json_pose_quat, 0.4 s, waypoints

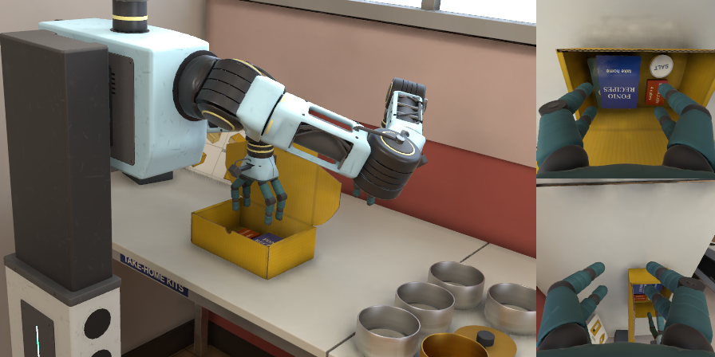R 486 -274 983, -4 19 -98, -100 2 4, 52, tips 19 -34 131, 19 34 131, -19 34 131, -19 -34 131. L 376 -43 899, 1 0 -100, 2 100 0, 84, tips 19 50 131, 19 -50 132, -19 -50 131, -19 50 131. Base. Camera -744 -1010 1520, 72 60 -35, 66 -75 6
{"right": {"position": [0.486, -0.274, 0.983], "rotation": [0.055, -0.696, 0.711, 0.083], "gripper": 0.052, "thumb": [0.019, -0.034, 0.131], "index": [0.019, 0.034, 0.131], "middle": [-0.019, 0.034, 0.131], "ring": [-0.019, -0.034, 0.131]}, "left": {"position": [0.376, -0.043, 0.899], "rotation": [0.003, 0.012, 1.000, 0.001], "gripper": 0.084, "thumb": [0.019, 0.050, 0.131], "index": [0.019, -0.050, 0.132], "middle": [-0.019, -0.050, 0.131], "ring": [-0.019, 0.050, 0.131]}, "base": [0.000, 0.000, 0.000]}

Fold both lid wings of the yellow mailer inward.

{"right": {"position": [0.487, -0.275, 1.049], "gripper": 0.053, "thumb": [0.019, -0.035, 0.131], "index": [0.019, 0.035, 0.131], "middle": [-0.019, 0.035, 0.131], "ring": [-0.019, -0.035, 0.131]}, "left": {"position": [0.376, -0.043, 0.965], "gripper": 0.085, "index": [0.019, -0.051, 0.131]}}
